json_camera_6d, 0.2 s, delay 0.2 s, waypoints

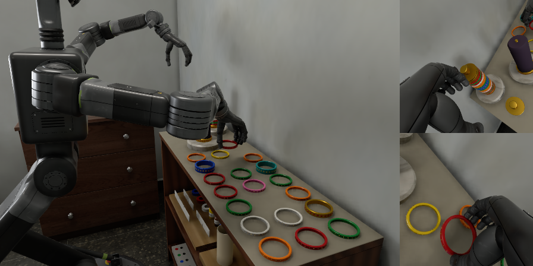R 106 35 1066, 1 94 34, 77 -22 59, 65, tips 15 8 124, 21 89 125, 4 87 125, -13 82 122, -28 84 109. L -101 -320 1329, 1 94 33, -98 -5 18, 67, tips 15 -6 124, 21 -88 125, 4 -88 125, -13 -88 121, -27 -90 108. Base. Camera 475, -1 -94 -34
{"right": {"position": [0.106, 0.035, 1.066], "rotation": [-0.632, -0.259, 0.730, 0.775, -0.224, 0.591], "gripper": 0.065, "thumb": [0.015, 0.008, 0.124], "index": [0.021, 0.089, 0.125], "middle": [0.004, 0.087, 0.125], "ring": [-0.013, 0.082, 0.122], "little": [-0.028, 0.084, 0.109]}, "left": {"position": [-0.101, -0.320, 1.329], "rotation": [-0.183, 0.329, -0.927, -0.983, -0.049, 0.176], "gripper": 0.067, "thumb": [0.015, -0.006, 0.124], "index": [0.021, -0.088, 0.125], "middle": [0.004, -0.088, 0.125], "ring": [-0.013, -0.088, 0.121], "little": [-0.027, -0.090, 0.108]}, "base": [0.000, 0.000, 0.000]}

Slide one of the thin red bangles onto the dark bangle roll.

{"right": {"position": [0.075, -0.057, 1.087], "rotation": [-0.568, -0.272, 0.777, 0.823, -0.201, 0.531], "gripper": 0.051, "thumb": [0.017, 0.028, 0.122], "index": [0.020, 0.076, 0.124], "middle": [0.004, 0.081, 0.125], "ring": [-0.013, 0.083, 0.122], "little": [-0.028, 0.084, 0.109]}, "left": {"position": [-0.101, -0.320, 1.329], "rotation": [-0.187, 0.329, -0.926, -0.982, -0.051, 0.181], "gripper": 0.067, "thumb": [0.015, -0.006, 0.124], "index": [0.022, -0.088, 0.125], "middle": [0.004, -0.089, 0.125], "ring": [-0.013, -0.088, 0.121], "little": [-0.027, -0.090, 0.108]}, "base": [0.000, 0.001, 0.000]}
